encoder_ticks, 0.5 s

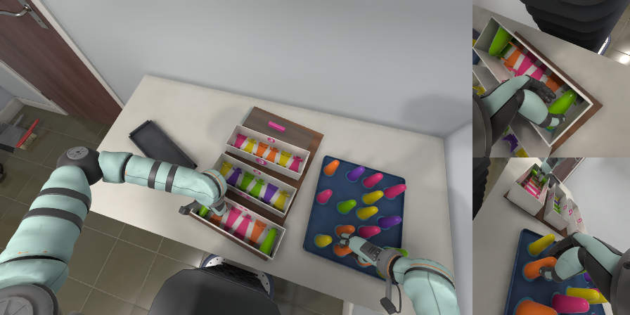R joints -4 50 -2 120 93 -81 -12, 346 -293 74, 0 0 -100, 56 83 0, 17, tips 13 24 104, 17 54 105, 4 54 105. L joints 64 45 -82 113 93 -91 6, 350 138 49, 13 57 -81, 21 78 59, 34, tips 12 -15 104, 17 -62 105, 3 -62 105. Torso joints 281. Base. Camera 237 -29 760, 39 17 -91, 31 -95 -5
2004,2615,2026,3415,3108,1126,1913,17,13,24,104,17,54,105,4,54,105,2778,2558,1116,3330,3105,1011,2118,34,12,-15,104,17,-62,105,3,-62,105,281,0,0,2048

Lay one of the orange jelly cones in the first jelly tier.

2056,2722,2062,3487,3216,1081,2050,2,13,34,101,17,47,103,4,52,104,2851,2558,1148,3403,3149,992,2185,34,12,-16,104,16,-61,105,3,-62,105,282,0,0,2048
